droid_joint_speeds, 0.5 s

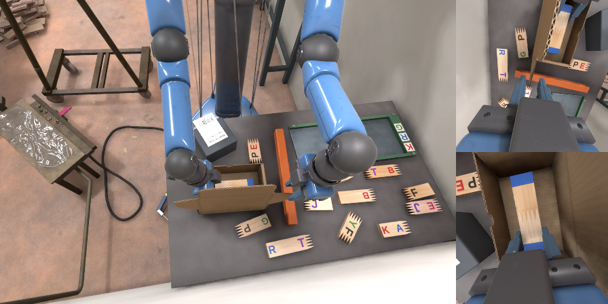R joints -10 38 47 22 -84 -89, 626 -37 912, -4 37 -93, 99 11 0, 41. L joints -1 44 66 11 -108 -78, 674 161 1067, 2 -19 -98, -99 -12 0, 26. Torso joints 785. Base. Camera 855 -21 1662, -43 2 -90, -3 100 3

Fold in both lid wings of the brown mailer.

[0.00, -0.01, 0.07, 0.00, -0.06, 0.02, 0.38, 0.00, 0.00, 0.00, 0.00, 0.00, 0.00, 0.72, 0.000, 0.000, 0.000, 0.000]
